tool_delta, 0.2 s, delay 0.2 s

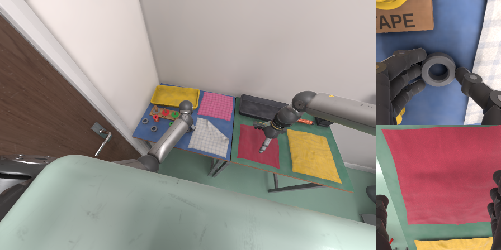R 416 653 307, -1 100 0, 26 0 97, 126, tips 0 -75 145, 23 74 147, 0 74 147, -23 74 147. L -10 757 431, 0 100 0, 92 0 -38, 41, tips 0 30 146, 23 -24 147, 0 -29 148, -23 -24 147. Base. Camera 777, 0 85 52, 100 0 0

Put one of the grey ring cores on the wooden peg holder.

R500500500 L501498488500500500484t500486495i500505498m500510497r500504498
